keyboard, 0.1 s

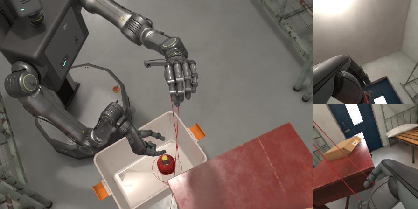R -122 1514 574, 82 57 7, 5 5 -100, 22, tips 18 28 148, 18 84 149, 8 52 89, -12 48 79, -25 47 71. L -37 989 516, 8 10 -99, -4 99 10, 13, tips 17 -40 148, 25 -71 149, 5 -72 149, -15 -72 145, -33 -75 130. Camera 2321, -8 89 45, 100 9 0

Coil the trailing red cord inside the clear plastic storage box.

R> d1 r16 s1 e1 x1 L> x1
